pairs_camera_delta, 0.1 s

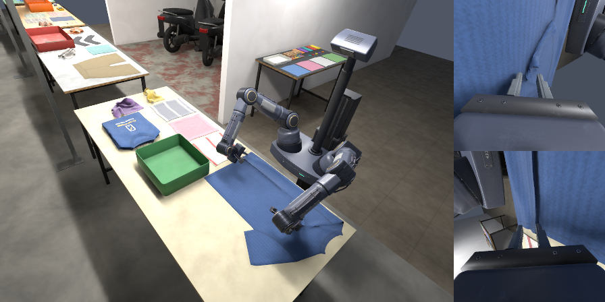R 107 32 1533, 54 20 82, -55 82 16, 26. L 343 341 1194, 52 24 82, 57 -81 -12, 30. Base. Camera 1045, 8 -76 -64

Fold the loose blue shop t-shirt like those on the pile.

R: position x=-9 y=-2 z=-14 rotation rx=-2.9 ry=-2.3 rz=+2.4 grip=+6 | L: position x=-10 y=-2 z=-14 rotation rx=-2.5 ry=-2.1 rz=+2.2
